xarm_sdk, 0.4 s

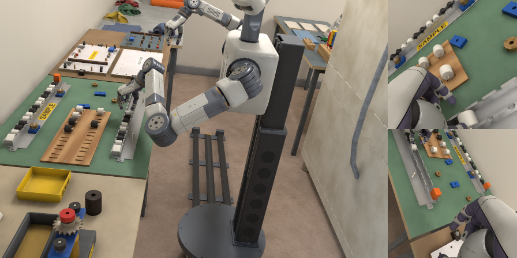R 355 -440 225, 0 0 -100, 77 64 0, 25, tips 15 19 124, 15 75 125, 6 43 74, -10 40 66, -21 39 59. L 515 -12 48, 0 0 -100, -100 -1 0, 19, tips 15 -22 124, 15 -68 126, 7 -45 64, -10 -43 56, -22 -41 51. Base. Camera 301 1512 813, -5 -88 -48, -99 -1 12
right.set_servo_cartesian([354.6, -440.0, 224.8, 180.0, 0.1, 129.9])
right.set_gripper_position(218)
right.move_thumb(14.6, 19.4, 124.0)
right.move_index(15.3, 74.8, 125.3)
right.move_middle(6.3, 43.3, 73.9)
right.move_ring(-9.8, 40.5, 66.0)
right.move_little(-21.1, 38.7, 59.2)
left.set_servo_cartesian([515.2, -12.5, 48.2, 179.9, 0.0, -89.6])
left.set_gripper_position(172)
left.move_thumb(15.4, -22.4, 124.4)
left.move_index(15.1, -68.4, 125.5)
left.move_middle(6.6, -45.2, 63.7)
left.move_ring(-9.9, -42.6, 56.3)
left.move_little(-22.0, -41.4, 50.9)
base.move(0.0, 0.0, 0.0)

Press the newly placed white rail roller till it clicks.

right.set_servo_cartesian([354.9, -440.1, 224.7, 180.0, 0.1, 129.9])
right.move_thumb(14.3, 20.0, 124.8)
right.move_middle(6.3, 43.7, 73.7)
right.move_ring(-9.9, 40.5, 66.2)
right.move_little(-20.8, 38.8, 59.2)
left.set_servo_cartesian([529.6, -12.9, 43.7, 179.9, 0.0, -89.7])
left.set_gripper_position(185)
left.move_thumb(15.4, -22.0, 124.6)
left.move_index(15.1, -71.8, 125.5)
left.move_middle(6.6, -44.1, 72.2)
left.move_ring(-9.8, -39.4, 63.9)
left.move_little(-21.6, -38.7, 58.0)
